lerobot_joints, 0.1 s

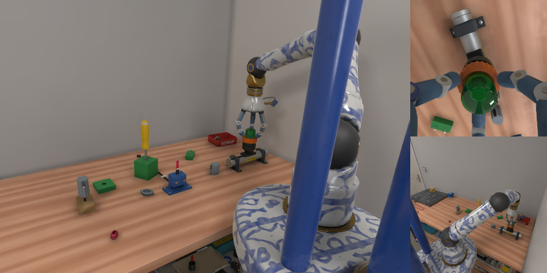R joints 46 48 56 90 -43 65 -127, 563 -91 140, 1 0 -100, -83 55 -1, 51, tips 0 -33 146, 29 17 146, -29 17 146. Torso joints 580. Base. Camera -394 461 506, 88 -33 -34, -34 -94 4
{"j1.pos": 46.3, "j2.pos": 48.0, "j3.pos": 56.2, "j4.pos": 89.9, "j5.pos": -43.0, "j6.pos": 65.1, "j7.pos": -126.8, "grip.pos": 36, "thumb_x.pos": 0.0, "thumb_y.pos": -33.0, "thumb_z.pos": 145.9, "index_x.pos": 28.8, "index_y.pos": 16.8, "index_z.pos": 146.4, "middle_x.pos": -29.1, "middle_y.pos": 16.8, "middle_z.pos": 146.2, "t1.pos": 580.4, "forward.pos": 0.0, "left.pos": 0.0, "turn_left.pos": 0.0}

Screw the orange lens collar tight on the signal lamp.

{"j1.pos": 46.3, "j2.pos": 48.0, "j3.pos": 56.2, "j4.pos": 89.9, "j5.pos": -43.0, "j6.pos": 65.1, "j7.pos": -126.7, "grip.pos": 48, "thumb_x.pos": 0.0, "thumb_y.pos": -41.9, "thumb_z.pos": 145.8, "index_x.pos": 36.7, "index_y.pos": 21.0, "index_z.pos": 146.4, "middle_x.pos": -37.2, "middle_y.pos": 21.0, "middle_z.pos": 146.1, "t1.pos": 580.4, "forward.pos": 0.0, "left.pos": -0.1, "turn_left.pos": 0.0}
